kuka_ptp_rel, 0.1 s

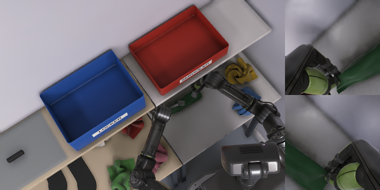R joints 31 22 -26 96 25 -83 20, 542 -176 61, -9 3 -100, 99 13 -9, 0, tips 15 38 125, 22 52 126, 2 50 126, -12 46 122, -28 49 109. L joints 49 17 -58 88 28 -79 48, 541 32 60, -10 -3 -99, -99 14 10, 0, tips 16 -39 125, 22 -53 126, 4 -48 125, -12 -47 122, -27 -49 109. Torso joints 428. Base. Camera -57 321 1932, 36 -13 -92, -55 -83 -10

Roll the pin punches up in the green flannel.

R: PTP_REL {A1 -1.38, A2 0.54, A3 0.07, A4 1.88, A5 -0.76, A6 0.65, A7 0.53}
L: PTP_REL {A1 -0.87, A2 0.64, A3 -0.37, A4 2.06, A5 -1.52, A6 -0.17, A7 1.03}
